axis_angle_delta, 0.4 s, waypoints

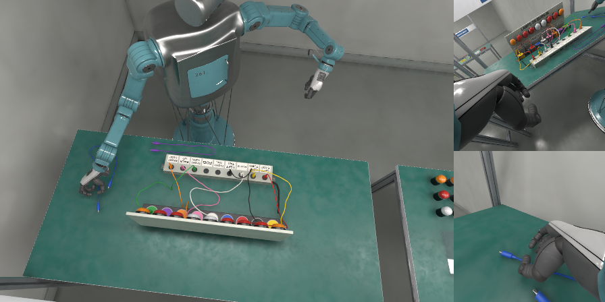R 298 -683 33, 57 -19 -80, -32 -95 0, 9, tips 18 30 107, 18 65 108, 6 43 74. L 370 398 189, -17 -20 -96, -77 64 0, 10, tips 18 -29 106, 18 -64 107, 7 -44 75. Base. Camera 873 -370 1293, -35 23 -91, 50 87 3

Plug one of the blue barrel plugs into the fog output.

right position: 2.4 -0.7 -4.0; rotation: 0.16 -0.04 -0.99 0.7; gripper: 0.9; thumb: 0.0 0.0 0.0; index: 0.0 0.0 0.0; middle: 0.0 0.0 -0.1
left position: 0.1 0.0 0.0; gripper: 1.0; thumb: 0.0 0.0 0.1; index: 0.0 0.0 0.0; middle: 0.0 0.0 0.0
base: 0.0 0.0 0.0
